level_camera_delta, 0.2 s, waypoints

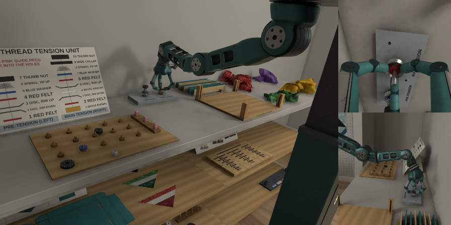R -11 385 1275, 0 100 3, 20 3 -98, 28, tips 0 -23 137, 19 11 136, -19 11 136. Base. Camera 431, 3 37 93, 100 -9 0

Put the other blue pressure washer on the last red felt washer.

R500500500500500500503t500500500i501500500m499500500 B500500500
